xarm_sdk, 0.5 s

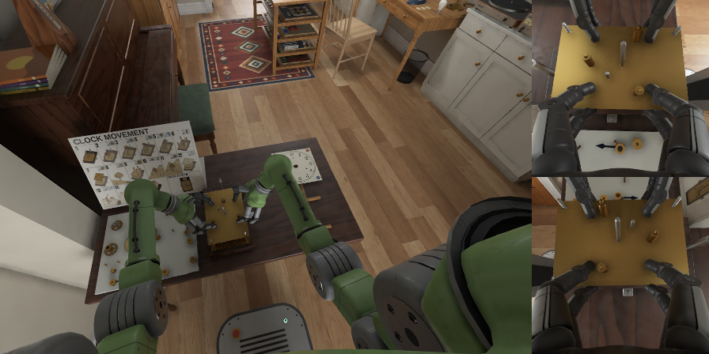R 490 -10 103, 0 50 -86, 100 1 1, 69, tips 19 -43 146, 18 42 147, -18 43 146, -18 -43 146. L 489 109 102, 1 -55 -83, -100 -1 -1, 70, tips 18 43 147, 18 -43 147, -18 -43 147, -18 43 147. Base. Camera 104 -15 858, 55 -12 -82, -21 -98 0
right.set_servo_cartesian([489.7, -10.2, 103.3, 179.3, -30.2, 91.0])
right.set_gripper_position(463)
right.move_thumb(18.6, -42.7, 146.3)
right.move_index(18.4, 42.1, 146.6)
right.move_middle(-18.4, 43.2, 146.5)
right.move_ring(-18.4, -42.9, 146.1)
left.set_servo_cartesian([488.6, 108.7, 102.2, -179.5, -33.5, -89.6])
left.set_gripper_position(470)
left.move_thumb(18.4, 42.8, 146.8)
left.move_index(18.4, -42.9, 146.5)
left.move_middle(-18.4, -43.0, 146.5)
left.move_ring(-18.4, 42.8, 146.9)
base.move(0.0, 0.0, 0.0)

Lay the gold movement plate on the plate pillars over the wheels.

right.set_servo_cartesian([490.4, -19.3, 106.6, 179.3, -29.8, 91.4])
right.set_gripper_position(468)
right.move_thumb(18.0, -42.7, 146.3)
right.move_index(18.4, 43.0, 146.6)
right.move_middle(-18.4, 41.5, 146.5)
right.move_ring(-18.4, -46.0, 146.6)
left.set_servo_cartesian([487.9, 117.3, 102.6, -179.2, -32.3, -89.6])
left.set_gripper_position(465)
left.move_thumb(17.4, 39.7, 147.0)
left.move_index(18.4, -45.7, 148.5)
left.move_middle(-18.4, -41.3, 147.0)
left.move_ring(-18.4, 41.8, 145.9)
base.move(0.1, -0.2, 0.0)
